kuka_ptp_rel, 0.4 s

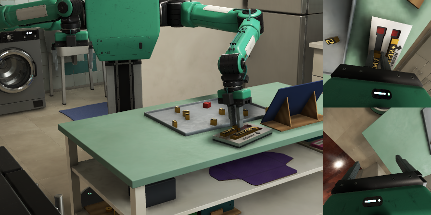R joints 95 43 -83 104 -84 99 -119, 574 -199 1100, 0 0 -100, 0 100 0, 110. L joints 88 41 -103 71 85 -72 -21, 734 353 903, 11 8 -99, 79 60 14, 20. Torso joints 663. Base. Camera 2295 -88 1450, -95 11 -29, 12 99 -2

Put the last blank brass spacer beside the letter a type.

L: PTP_REL {A1 -1.95, A2 -1.96, A3 2.37, A4 -7.02, A5 6.47, A6 -3.11, A7 -6.58}
L: GRIP(0.0)
